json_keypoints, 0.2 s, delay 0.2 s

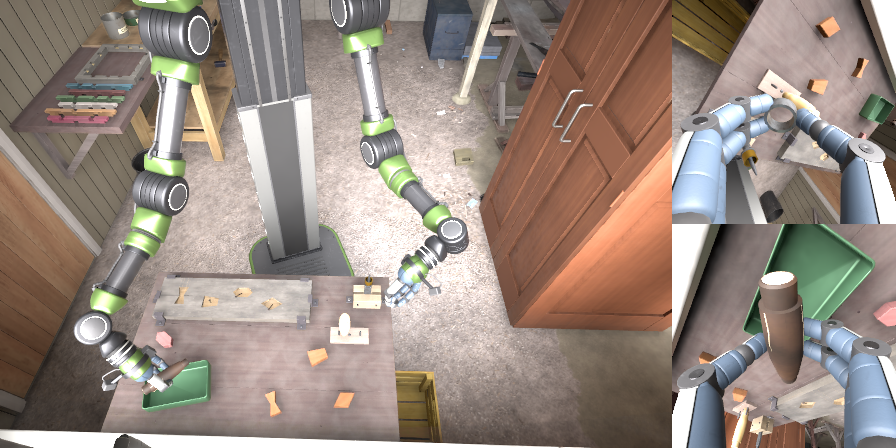R 600 -487 125, 5 23 -97, -90 -40 -14, 26, tips 0 -21 144, 12 21 146, -12 22 146. L 630 138 211, 14 -45 -88, 19 -86 47, 19, tips 0 18 145, 12 -18 146, -12 -19 146. Base. Camera 1036 -165 1150, -59 20 -78, 32 95 0
{"right": {"points": [594.5, -514.3, 242.1, 620.9, -477.6, 128.6, 579.4, -496.2, 122.2], "thumb": [0.0, -21.1, 144.1], "index": [11.5, 21.4, 146.3], "middle": [-11.5, 22.5, 146.3]}, "left": {"points": [613.1, 191.6, 317.3, 633.5, 120.7, 220.6, 626.1, 154.4, 202.2], "thumb": [0.0, 17.5, 144.5], "index": [11.5, -18.2, 145.9], "middle": [-11.5, -19.3, 146.3]}, "base": [0.0, 0.0, 0.000]}

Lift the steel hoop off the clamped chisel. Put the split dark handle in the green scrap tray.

{"right": {"points": [594.4, -514.6, 194.2, 614.3, -480.8, 79.7, 585.9, -493.5, 75.3], "thumb": [0.0, 6.3, 131.9], "index": [11.5, -6.2, 134.3], "middle": [-11.5, -6.1, 134.1]}, "left": {"points": [613.4, 192.0, 316.9, 632.0, 127.1, 216.9, 627.5, 148.0, 205.5], "thumb": [0.0, -10.0, 131.2], "index": [11.5, 8.1, 133.4], "middle": [-11.5, 8.0, 133.7]}, "base": [-0.1, 0.1, 0.000]}
